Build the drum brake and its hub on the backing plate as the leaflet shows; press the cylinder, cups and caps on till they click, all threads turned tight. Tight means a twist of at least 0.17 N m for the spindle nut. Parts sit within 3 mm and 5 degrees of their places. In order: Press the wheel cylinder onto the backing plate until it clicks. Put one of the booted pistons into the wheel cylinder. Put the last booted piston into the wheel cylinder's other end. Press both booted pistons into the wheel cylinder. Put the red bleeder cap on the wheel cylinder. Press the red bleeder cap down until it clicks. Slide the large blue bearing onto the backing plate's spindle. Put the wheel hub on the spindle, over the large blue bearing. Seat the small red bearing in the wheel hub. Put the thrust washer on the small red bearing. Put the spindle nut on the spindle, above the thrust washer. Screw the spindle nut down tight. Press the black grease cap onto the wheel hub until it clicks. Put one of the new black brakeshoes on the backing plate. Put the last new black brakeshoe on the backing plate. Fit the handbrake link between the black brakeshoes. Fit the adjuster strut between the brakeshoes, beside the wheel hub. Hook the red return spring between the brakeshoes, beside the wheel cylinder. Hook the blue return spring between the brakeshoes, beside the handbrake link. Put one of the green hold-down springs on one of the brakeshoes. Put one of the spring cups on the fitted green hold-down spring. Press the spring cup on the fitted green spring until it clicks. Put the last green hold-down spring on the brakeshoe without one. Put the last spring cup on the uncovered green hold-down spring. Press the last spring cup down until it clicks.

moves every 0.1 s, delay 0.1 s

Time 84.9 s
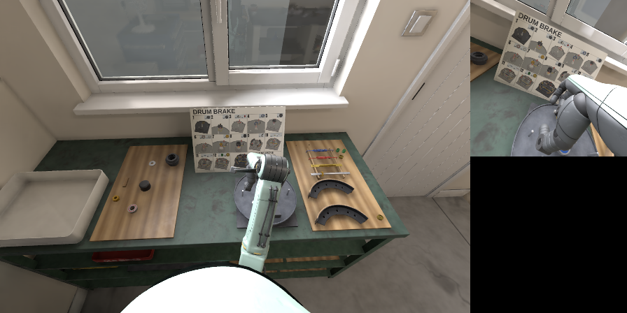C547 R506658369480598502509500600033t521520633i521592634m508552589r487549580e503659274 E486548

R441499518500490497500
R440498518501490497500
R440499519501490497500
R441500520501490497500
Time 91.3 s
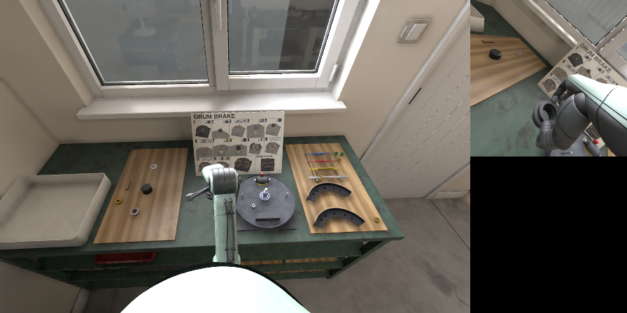C547 R478665357499600502473498596027t522525629i522588631m508554576r487552568e492662263 E486548

R556479481499508500500
R558479493499509499500
R559479505499509499500
R558480517499508499500
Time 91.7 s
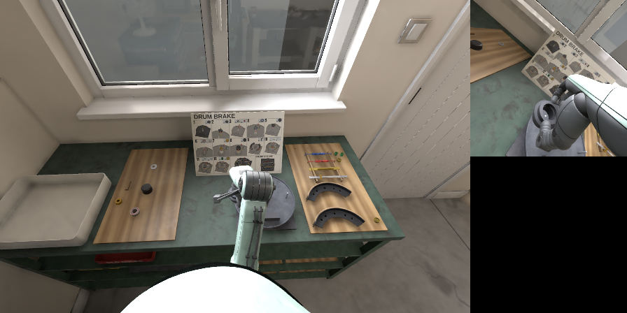C547 R502656351499600501486499599027t522525629i522588631m508554576r487552568e498662263 E486548

R555485524499507499500
R549494524500506499500
R538504519500505499500
R522514510
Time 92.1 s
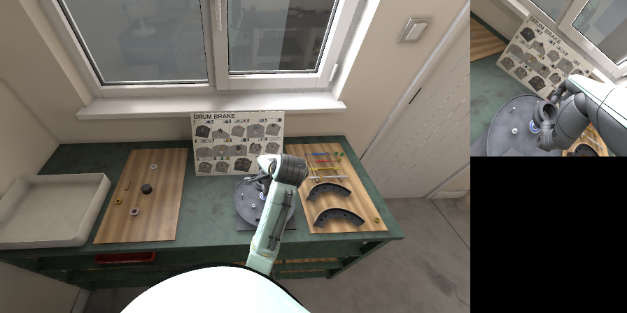C547 R525652360499600501495499600027t522525629i522588631m508554576r487552568e507658275 E486548

R508517504
R501511501
hold
hold
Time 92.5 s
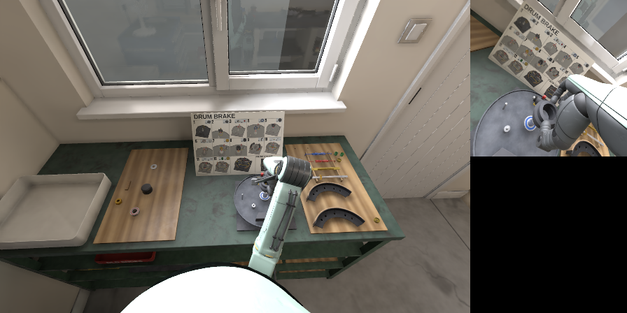C547 R529658362500600500497500600027t522525629i522588631m508554576r487552568e508658274 E486548

R500506499501500501500
R500514499
R500519499501500501500
R500520500501501502500
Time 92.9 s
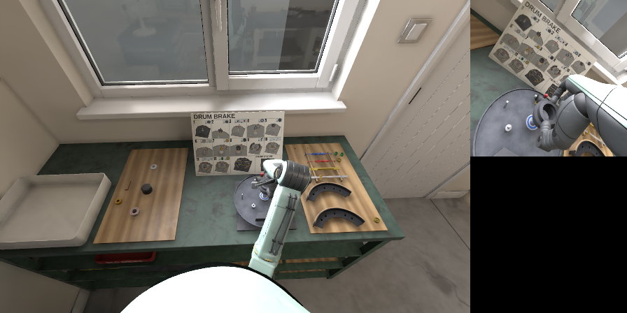C547 R529662362499600501497499600027t522525629i522588631m508554576r487552568e507659272 E486548

R500522499
R500520499501500501500
R499516499
R499512500
